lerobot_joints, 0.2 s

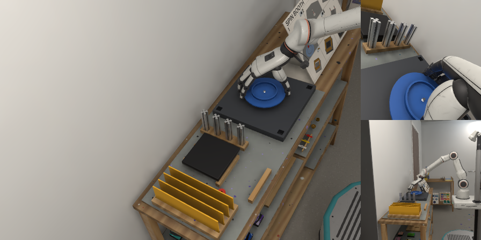R joints 6 13 112 36 40 -80, 635 52 66, -2 6 -100, 86 51 2, 136, tips 22 -19 173, 30 154 174, 6 151 177, -17 148 173, -39 141 149. Torso joints 455. Base. Camera 158 1031 1159, 47 -48 -74, -81 -56 -15
{"j1.pos": 6.2, "j2.pos": 12.7, "j3.pos": 111.5, "j4.pos": 36.1, "j5.pos": 39.9, "j6.pos": -79.9, "grip.pos": 100, "thumb_x.pos": 21.6, "thumb_y.pos": -18.6, "thumb_z.pos": 173.1, "index_x.pos": 29.8, "index_y.pos": 154.3, "index_z.pos": 173.8, "middle_x.pos": 5.9, "middle_y.pos": 151.2, "middle_z.pos": 176.8, "ring_x.pos": -17.4, "ring_y.pos": 147.9, "ring_z.pos": 172.7, "little_x.pos": -38.9, "little_y.pos": 141.4, "little_z.pos": 148.8, "t1.pos": 455.0, "forward.pos": 0.0, "left.pos": 0.0, "turn_left.pos": 0.0}

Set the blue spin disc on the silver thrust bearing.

{"j1.pos": 6.0, "j2.pos": 12.9, "j3.pos": 111.7, "j4.pos": 36.6, "j5.pos": 39.4, "j6.pos": -80.1, "grip.pos": 99, "thumb_x.pos": 18.4, "thumb_y.pos": 6.8, "thumb_z.pos": 177.0, "index_x.pos": 27.1, "index_y.pos": 131.7, "index_z.pos": 179.4, "middle_x.pos": 7.1, "middle_y.pos": 139.1, "middle_z.pos": 178.4, "ring_x.pos": -16.4, "ring_y.pos": 143.1, "ring_z.pos": 173.7, "little_x.pos": -40.1, "little_y.pos": 146.0, "little_z.pos": 145.9, "t1.pos": 455.0, "forward.pos": 0.0, "left.pos": -0.1, "turn_left.pos": 0.0}
